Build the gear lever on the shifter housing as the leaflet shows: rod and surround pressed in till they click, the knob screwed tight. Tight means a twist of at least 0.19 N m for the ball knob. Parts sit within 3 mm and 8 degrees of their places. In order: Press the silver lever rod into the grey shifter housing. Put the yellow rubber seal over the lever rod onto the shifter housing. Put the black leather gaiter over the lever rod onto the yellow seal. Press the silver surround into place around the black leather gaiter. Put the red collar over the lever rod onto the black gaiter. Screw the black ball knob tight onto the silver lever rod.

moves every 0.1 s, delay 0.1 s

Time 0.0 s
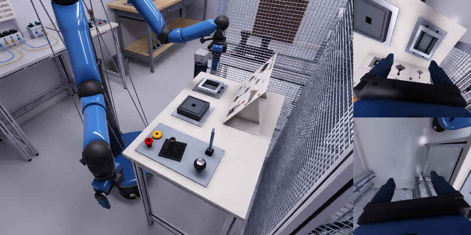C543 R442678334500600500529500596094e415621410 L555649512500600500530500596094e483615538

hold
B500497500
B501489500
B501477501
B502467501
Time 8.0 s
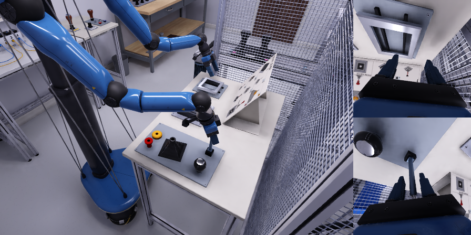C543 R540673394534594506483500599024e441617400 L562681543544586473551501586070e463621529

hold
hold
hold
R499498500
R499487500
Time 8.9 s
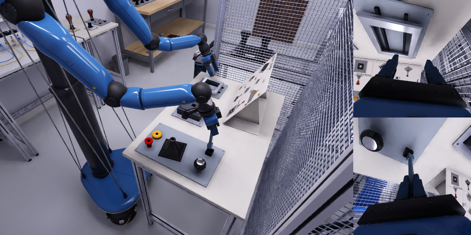C543 R538660399533594506483500599014e440618402 L562681543544586473551501586070e463621529

R492489547
R491496551
R491497551
R490497549
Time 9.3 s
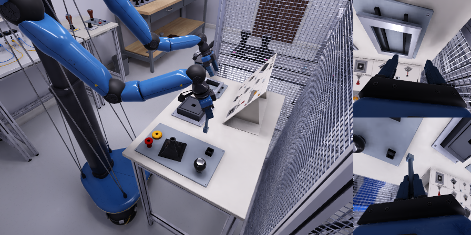C543 R535658420534594506483500599014e437620411 L562681544544586473551501586070e463621529

R490497549
R490499550
R490499550500500500500
R491500550
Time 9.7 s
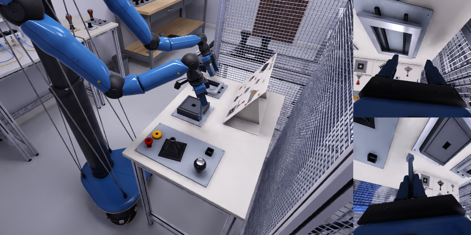C543 R531657442534594506483500599014e435620419 L562681543544586473551500586070e463621529

R491501549
R491502549
R491502546
R492502536
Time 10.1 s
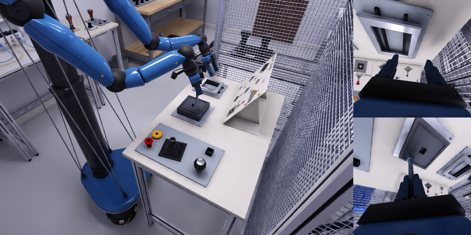C543 R527659463533594506483500599014e435618428 L562681544544586473551501586070e463621529

R494502525
R497500514
R499499506
hold
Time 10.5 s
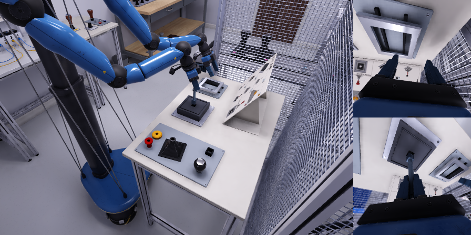C543 R525659471533594506483500599014e435617431 L562681544544586473551501586070e463621529

hold
hold
R499505500
R500510501500501501500
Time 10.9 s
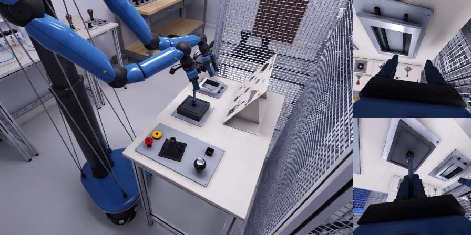C543 R526660471533594506483500599014e435617431 L562681543544586473551501586070e463621529

R500512501
R500512500
R499515500
R499518500
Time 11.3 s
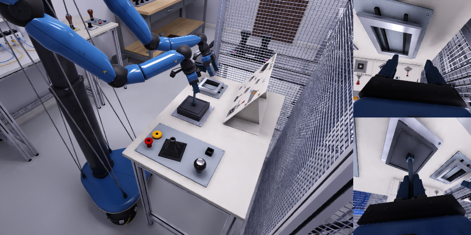C543 R526665471533594505484500599014e436617432 L562681543544586473551501586070e463620529

R499515500
R499511500
R499507500
R499506500
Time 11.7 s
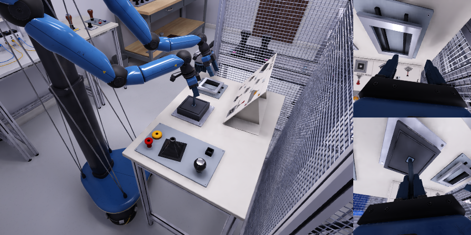C543 R526670471533594505484500599014e436617432 L562680543544586473551500586070e463620529

R499502500
R499497500
hold
R498496501
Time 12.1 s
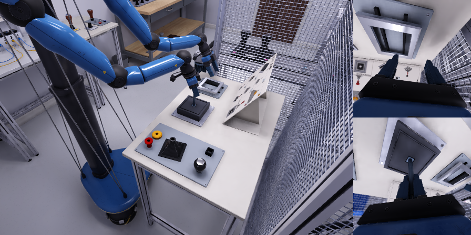C543 R526670471533594505484500599014e435617431 L562681544544586473551501586070e463621529

hold
hold
R499497501501500500540
R499497501501500500540
R499497501500500500540
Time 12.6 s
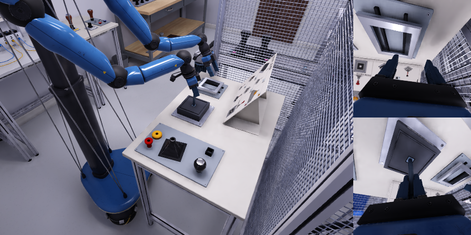C543 R526670471533594505484500599014e435617431 L562681543544586473551501586070e463621529

R499497500501500500540
R499497500501500500540
R498500499500500500537
R499500500
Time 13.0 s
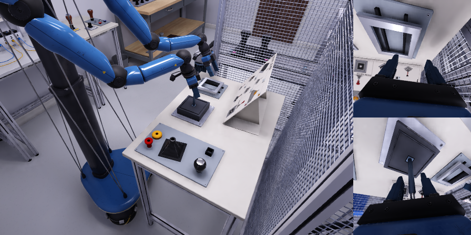C543 R526669471533594506484499599054e435617431 L562681544544586473551501586070e463621529

hold
hold
hold
R498500499
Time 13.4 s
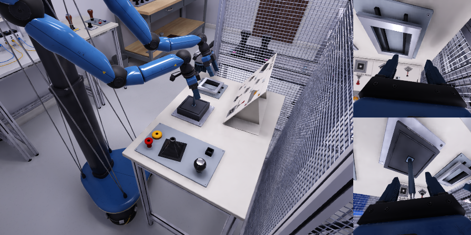C543 R526669471533594506484499599068e435617431 L562681544544586473551501586070e463621529

R487500495500499500500
R474502489501497499500
R465505479502494497500
R462508469502491495500
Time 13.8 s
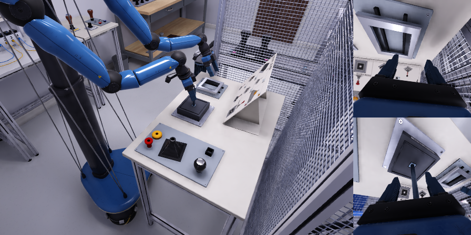C543 R516670466535593509479498598068e424625425 L562681544544586473551501586070e463621529

R462510464503489493500
R464511462503488493500
R465512462503487493500
R465512463504487493500
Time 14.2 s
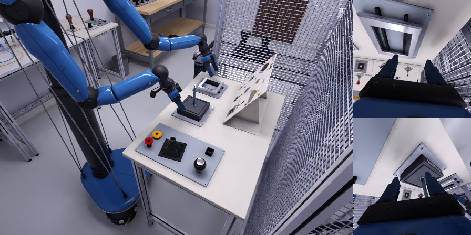C543 R500675450541589520461497592068e401633412 L562681543544586473551501586070e463620529

R465511463504488493500
R465511463503488492500
R464511462503488492500
R464511463503488493500
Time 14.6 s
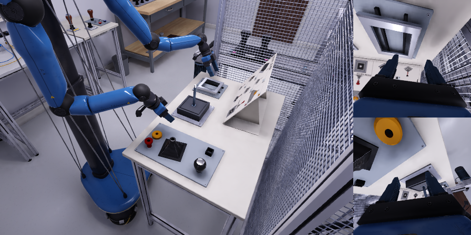C543 R484680433546582533445497583068e378634406 L562681543544586473551501586070e463621529

R467510466503489494500
R472509471502490494500
R481506480501494496500
R490503490500497498500
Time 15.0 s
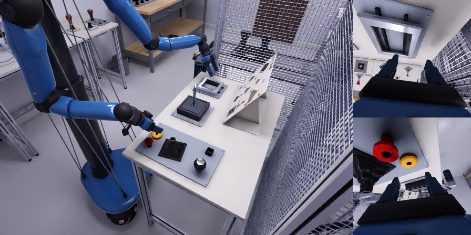C543 R472683421548577543434500575068e366632411 L562681543544586473551501586070e463621529

hold
R499501499
hold
hold
R503510503
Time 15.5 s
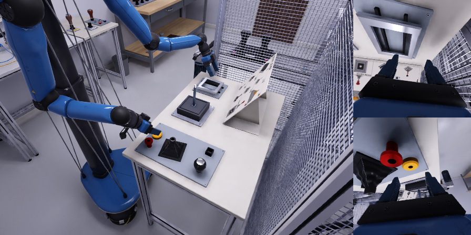C543 R471684420548577543433500574068e365632412 L562681544544586473551501586070e463621529

R507521505
R508525506
R508522506
R505516504500500501500
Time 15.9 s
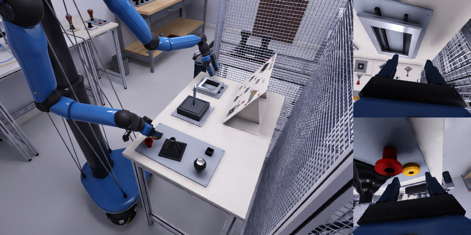C543 R474692422548577543433500574068e369633410 L562681544544586473551501586070e463621529

R502509502
hold
R500500500
hold
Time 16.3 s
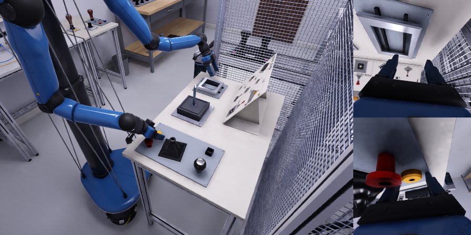C543 R475696423547577543433500574068e370633410 L562681543544586473551501586070e463621529

hold
R500500500500500500472
hold
hold
hold
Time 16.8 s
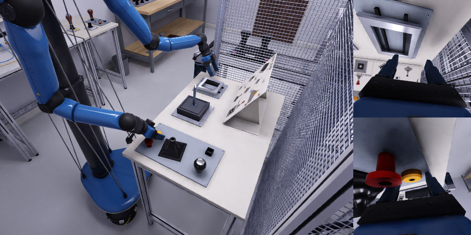C543 R475696423547577543433500574064e371633410 L562681543544586473551501586070e463621529

hold
hold
R500498500
R501487500
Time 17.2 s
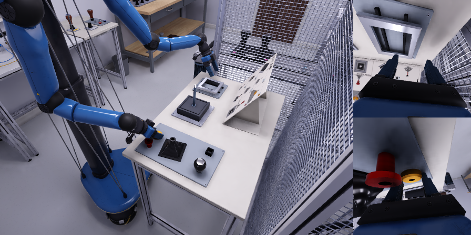C543 R475696423547577543433500574049e370633410 L562681543544586473551501586070e463621529

R503474503
R510466511
R518463519
R525464525
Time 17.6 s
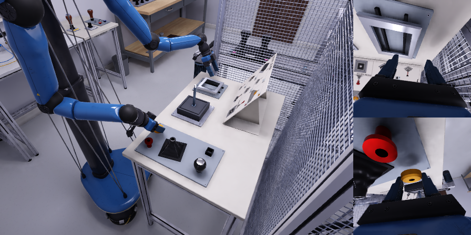C543 R478684426547577543433500574049e371633409 L562681543544586473551501586070e463621529

R529467528
R530469529
R529469529
R528468529
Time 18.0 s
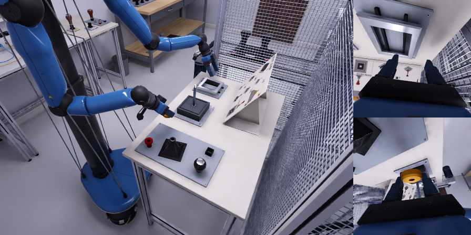C543 R492668440547577543433500574049e386635407 L562681543544586473551501586070e463621529

R528468529
R529468528
R529469528
R529471530
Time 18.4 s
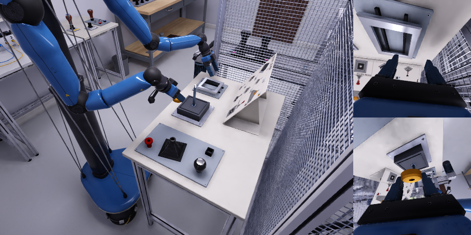C543 R505654453547577543433500574049e403633411 L562681543544586473551500586070e463621529

R530474531
R532483532
R533492532
R527500527
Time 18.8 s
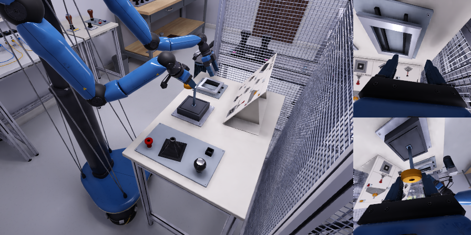C543 R519647467547577543432499574049e420628418 L562681544544586473551500586070e463621529

R518504519
R509504509
R503502503
R500501500
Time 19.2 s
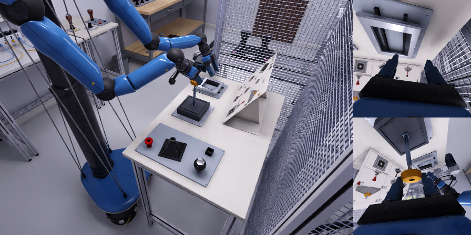C543 R525648472547577543433500574049e425625421 L562681544544586473551501586070e463621529

hold
hold
hold
R500507499
R500514499
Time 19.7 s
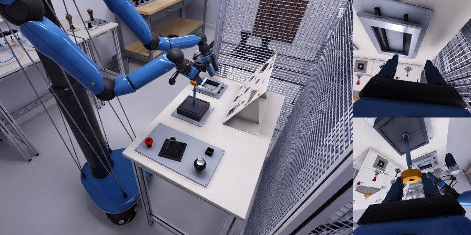C543 R525649472547577543433500574049e425626420 L562681544544586473551501586070e463621529

R500517499
R499517499
R499522499
R500529500
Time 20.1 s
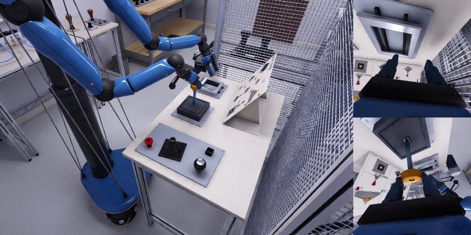C543 R525657472547577543432500574049e423626420 L562681543544586473551501586070e463621529

R500538500
R499546500
R500545500
R500539500
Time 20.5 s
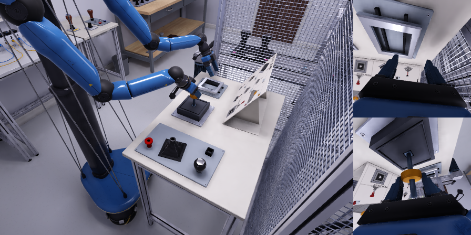C543 R525672472547577543432500574049e422627419 L562681544544586473551501586070e463621529

R499528499
R499517500
R500507500
hold
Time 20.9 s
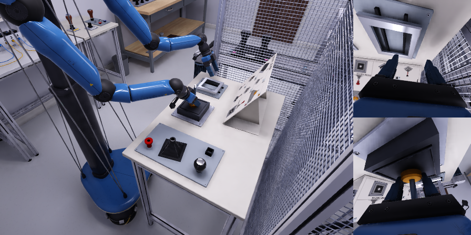C543 R525685472547577543433500574049e423626420 L562681543544586473551501586070e463621529

hold
R500500500500500500518
hold
hold
hold
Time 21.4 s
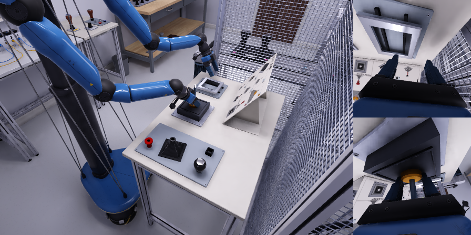C543 R525686472547577543433499574056e423626420 L562681543544586473551501586070e463621529

hold
hold
R495497495
R488493488499501500500
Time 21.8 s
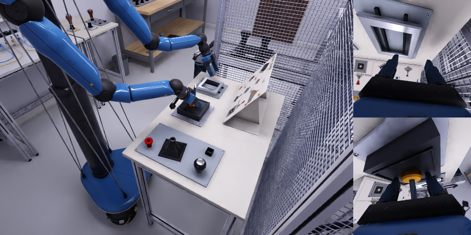C543 R525685472547577543432500574067e422627419 L562681544544586473551501586070e463621529

R481489478499502501500
R477486468500503501500
R476487460499505502500
R479490456498507503500
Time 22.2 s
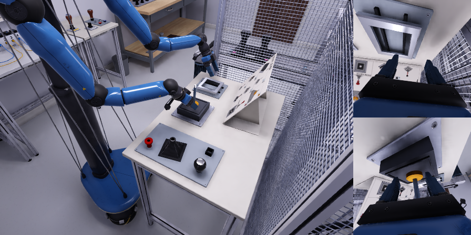C543 R516680460548578541435500576067e410632413 L562681544544586473551501586070e463621529

R482492454498508504500
R483492453498509505500
R484492453497510505500
R483493453497510505500
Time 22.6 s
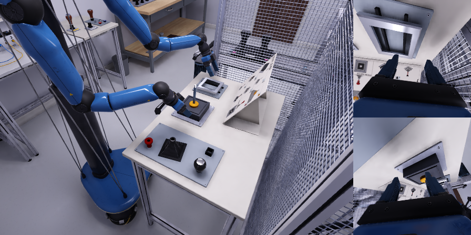C543 R508676440547582532446498584067e400634409 L562681543544586473551501586070e463621529

R483493453497509504500
R483493452497509504500
R483492452497510505500
R483492452497510505500
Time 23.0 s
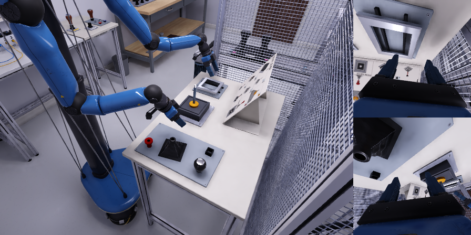C543 R500673419546586522458499591067e394634407 L562681543544586473551501586070e463621529

R484493455497509504500
R486494461498508504500
R490495471498506503500
R494498483
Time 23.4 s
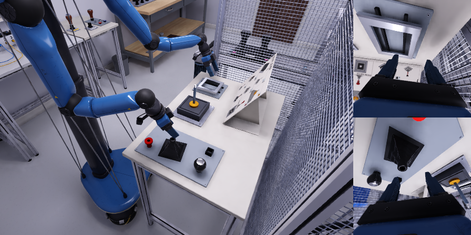C543 R494670401543589514470500595067e391635406 L562681543544586473551501586070e463621529

R497499492
R499500497500501501500
R500500500
hold
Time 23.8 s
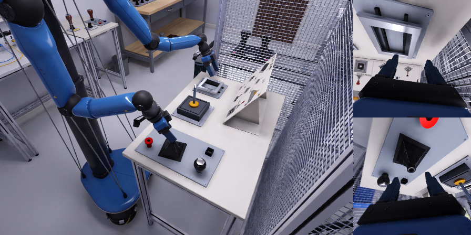C543 R493670398542590512472500596067e392635406 L562681543544586473551501586070e463621529

hold
R503510501500500499481
R506520502
R506524503
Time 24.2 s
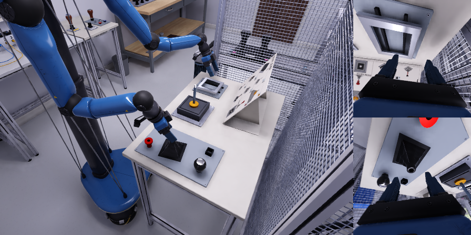C543 R493672398542590512472500596067e391635406 L562681543544586473551501586070e463621529

R506522502
R505516501
R503508501
hold
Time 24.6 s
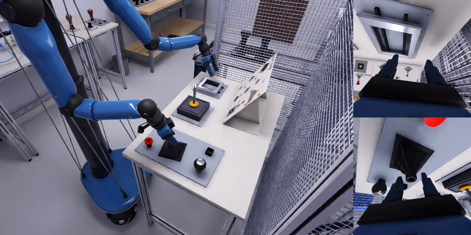C543 R496681399543590512472500596048e393634406 L562681543544586473551501586070e463621529

R499500500
hold
hold
R500500500500499500468
